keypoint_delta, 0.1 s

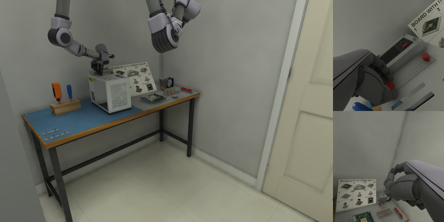R 33 22 1318, -43 79 43, 2 -47 88, 0, tips 33 78 95, 26 110 121, 5 40 64, -11 38 58, -27 36 55. L -492 331 1519, -10 99 13, 57 16 -80, 19, tips 15 -29 125, 22 -64 125, 5 -63 125, -11 -40 66, -27 -38 59. Base. Camera 1353, 0 38 92, 100 -1 0

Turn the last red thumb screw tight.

R500500500t500500500i500500500m500500500r500500500l500499501 L501499501513500515479500486t500500500i500501500m500499501r500500500l500500500 B500500500
